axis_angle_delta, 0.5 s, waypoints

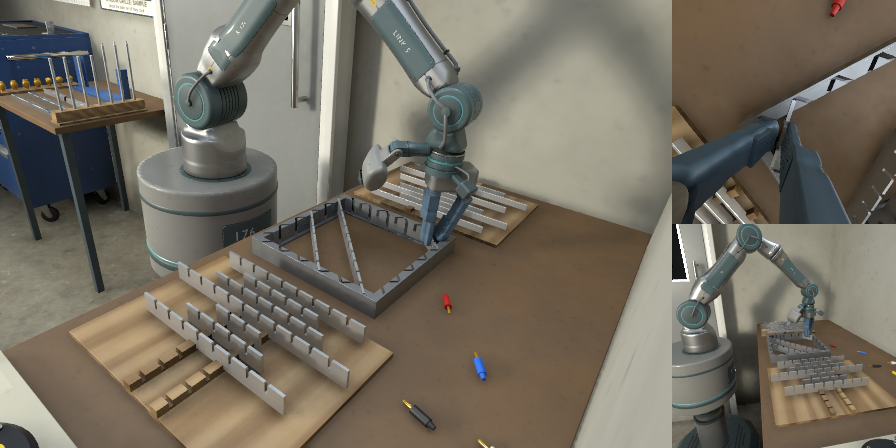R 586 112 854, -1 -1 -100, -64 -76 1, 9. Base. Camera 954 -575 1273, -59 66 -47, 72 69 6

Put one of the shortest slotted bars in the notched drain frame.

position: 0.1 0.1 0.0; rotation: 0.52 -0.85 -0.04 0.2; gripper: 1.1
base: 0.0 0.0 0.0
